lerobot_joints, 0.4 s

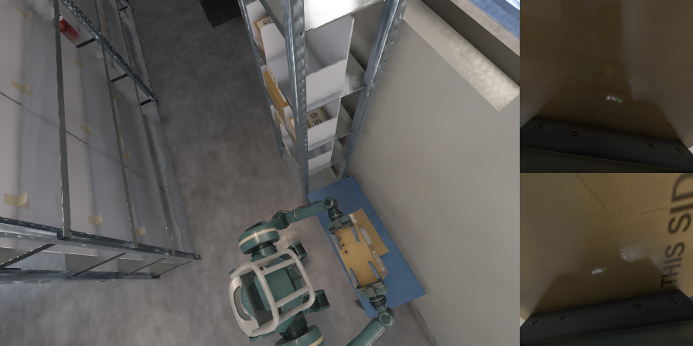R joints 18 30 -17 107 123 -64 88, 411 -61 361, 0 99 12, -91 4 -40, 80. L joints 19 15 -8 102 111 -81 94, 415 50 361, -9 -99 11, 92 -4 40, 78. Torso joints 164. Base. Camera 195 -11 1619, -2 42 -91, 91 -37 -19
{"right_j1.pos": 17.7, "right_j2.pos": 29.8, "right_j3.pos": -17.4, "right_j4.pos": 107.0, "right_j5.pos": 122.7, "right_j6.pos": -64.4, "right_j7.pos": 87.8, "right_grip.pos": 73, "left_j1.pos": 19.0, "left_j2.pos": 15.3, "left_j3.pos": -8.1, "left_j4.pos": 102.5, "left_j5.pos": 111.5, "left_j6.pos": -80.9, "left_j7.pos": 94.3, "left_grip.pos": 71, "t1.pos": 164.4, "forward.pos": 0.0, "left.pos": 0.0, "turn_left.pos": 0.0}

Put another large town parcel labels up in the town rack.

{"right_j1.pos": 7.1, "right_j2.pos": 27.4, "right_j3.pos": -14.3, "right_j4.pos": 114.7, "right_j5.pos": 118.2, "right_j6.pos": -66.1, "right_j7.pos": 63.8, "right_grip.pos": 73, "left_j1.pos": 13.1, "left_j2.pos": 12.8, "left_j3.pos": -8.6, "left_j4.pos": 105.7, "left_j5.pos": 111.3, "left_j6.pos": -86.6, "left_j7.pos": 68.9, "left_grip.pos": 71, "t1.pos": 164.6, "forward.pos": 0.0, "left.pos": 0.1, "turn_left.pos": 0.0}
